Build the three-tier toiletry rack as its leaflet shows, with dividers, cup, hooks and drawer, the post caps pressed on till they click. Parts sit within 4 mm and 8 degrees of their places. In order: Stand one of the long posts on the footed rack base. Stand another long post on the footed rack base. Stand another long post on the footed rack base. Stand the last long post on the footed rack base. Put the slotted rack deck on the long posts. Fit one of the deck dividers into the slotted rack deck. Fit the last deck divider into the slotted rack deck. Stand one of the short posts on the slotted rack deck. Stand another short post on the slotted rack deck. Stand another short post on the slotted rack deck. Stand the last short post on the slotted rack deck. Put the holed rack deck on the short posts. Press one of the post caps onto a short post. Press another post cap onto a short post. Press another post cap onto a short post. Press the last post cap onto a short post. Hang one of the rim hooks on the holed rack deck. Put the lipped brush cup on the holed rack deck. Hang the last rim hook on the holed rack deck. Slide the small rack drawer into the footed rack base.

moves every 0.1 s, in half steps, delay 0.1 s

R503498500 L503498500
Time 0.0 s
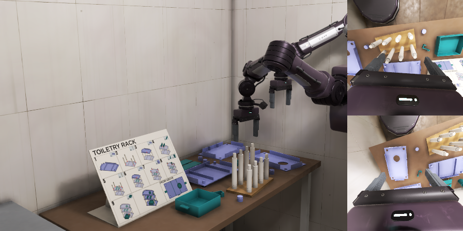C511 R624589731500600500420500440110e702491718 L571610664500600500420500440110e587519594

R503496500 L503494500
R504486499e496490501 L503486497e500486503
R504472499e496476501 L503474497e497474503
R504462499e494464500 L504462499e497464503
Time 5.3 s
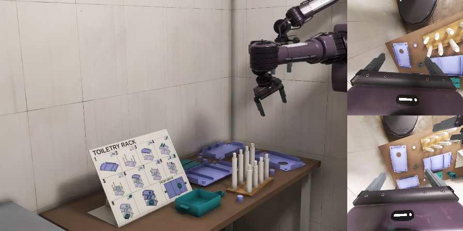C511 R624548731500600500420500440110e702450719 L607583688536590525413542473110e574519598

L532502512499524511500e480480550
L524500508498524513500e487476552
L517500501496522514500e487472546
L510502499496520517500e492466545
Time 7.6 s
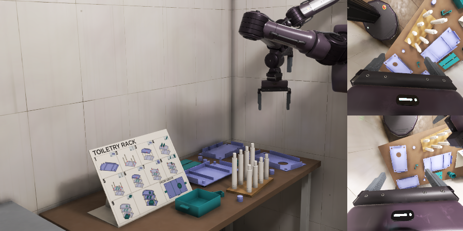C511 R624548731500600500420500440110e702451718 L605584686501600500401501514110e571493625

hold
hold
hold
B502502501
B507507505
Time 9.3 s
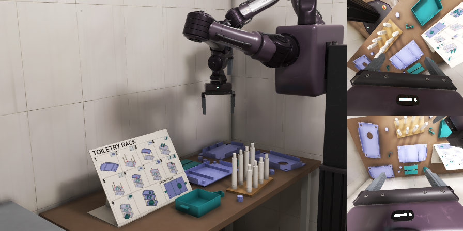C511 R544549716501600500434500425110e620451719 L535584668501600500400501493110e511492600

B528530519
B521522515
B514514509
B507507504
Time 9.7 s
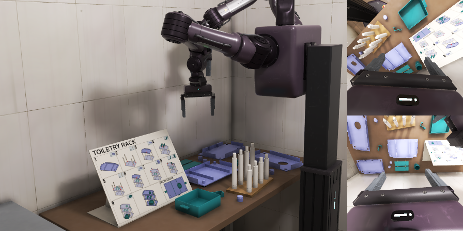C511 R524549709501600500438501421110e603450717 L517584661501600500401501488110e499492594

hold
hold
hold
hold
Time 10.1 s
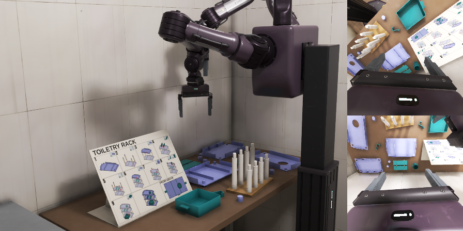C511 R524548709500600500438500421110e602450717 L518583661501600500401500488110e499492593

hold
hold
hold
hold
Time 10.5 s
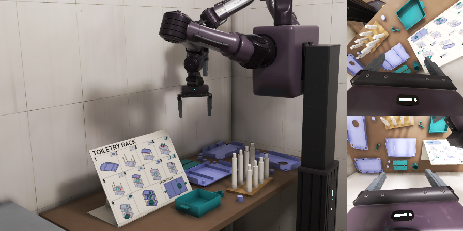C511 R523549709501600500438500421110e601451716 L516584660501600500401501488110e499492593

R523518499500504500500
R539540495500508500460
R553560493500514500460
R563572490500520500460
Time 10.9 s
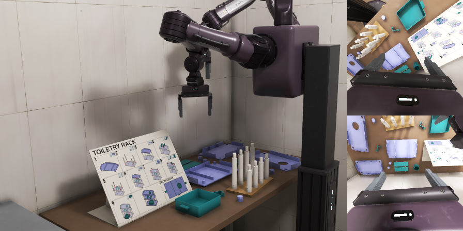C511 R527553708501600500436501423110e602451718 L517584661501600500401501488110e499492593

R569578490500524500500
R570578489499530501460e489522545
R569576490499534501466e483530553
R564572491500536500500e478532544
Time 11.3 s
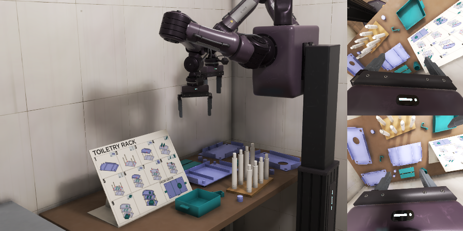C511 R541570706500600500423500437070e602453726 L517584661501600500401501488110e499492593

R560568492500536500500
R557564492500536500500
R556562491500536500500
R559564491501536501500
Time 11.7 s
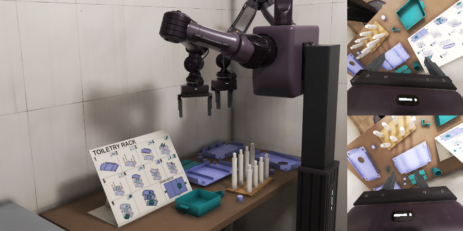C511 R555588704500600500407500464050e595462736 L517584661501600500401501488110e499492593

R561568491501536501500
R564572491500536500500
R567576491500532500500
R567578491499528501500e458584534
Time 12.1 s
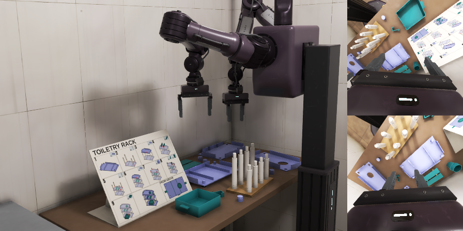C511 R567601702500600500401500488050e589470738 L517584661501600500401501488110e499492593

R567576488499524501500e468610558
R564572491500520500500e481622560
R551556495500512500500e496602549
R534536496500506500500e504570531
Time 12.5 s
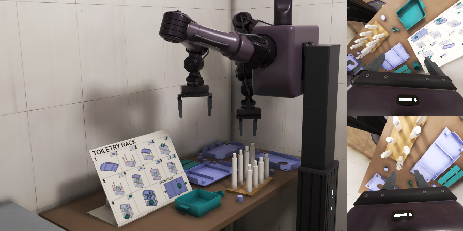C511 R582620699500600499400500508050e581497751 L517584661501600500401501488110e499492593

R517516495501504501500e502536514
hold
R501498499500500500500
hold
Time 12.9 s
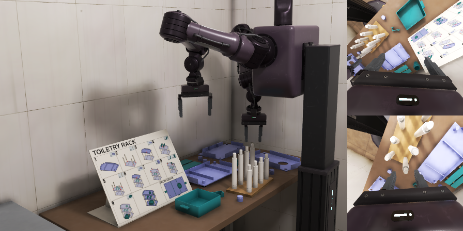C511 R585624699499600500401499510050e581502752 L517584661501600500401501488110e499492593

hold
hold
hold
hold
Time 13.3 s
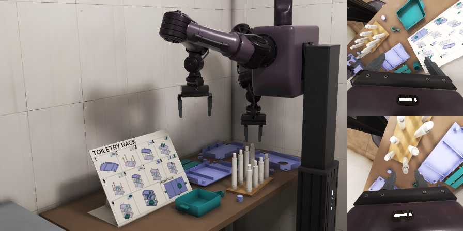C511 R585624699500600500401500510050e582502752 L517584661501600500401501488110e499493593

hold
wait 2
R503522500e501532507
R501546499e505564517
R503556500e514580525 Le498502504
